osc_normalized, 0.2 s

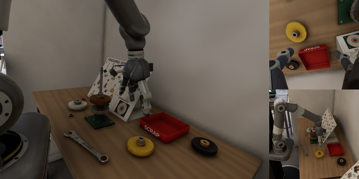R 471 186 151, 17 -1 -99, 4 100 0, 118, tips 0 -71 176, 30 125 157, 0 70 178, -30 125 157. Camera 199 -324 374, 42 86 -28, 91 -41 11

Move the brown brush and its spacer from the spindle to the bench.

[-0.063, 0.287, 0.186, -0.015, -0.162, -0.147, -0.55, 0.000, 0.000, 0.000, 0.000, 0.000, 0.000, 0.000, 0.000, 0.000, 0.000, 0.000, 0.000]
